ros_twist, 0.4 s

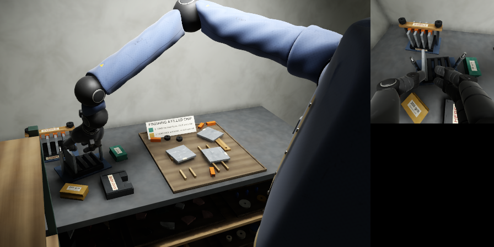R 912 -96 1002, 60 -26 -76, -47 -88 -7, 18, tips 0 -26 175, 15 14 178, -15 15 178. Camera 96 611 1654, 42 -78 -46, -87 -49 5

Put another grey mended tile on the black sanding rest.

twist: {linear: {x: -0.138, y: -0.198, z: -0.015}, angular: {x: 1.07, y: 0.02, z: -1.50}}
gripper: {position: 0.084}
thumb: {thumb_x: 0.000, thumb_y: -0.060, thumb_z: 0.001}
index: {index_x: 0.000, index_y: 0.060, index_z: 0.000}
middle: {middle_x: 0.000, middle_y: 0.060, middle_z: 0.000}
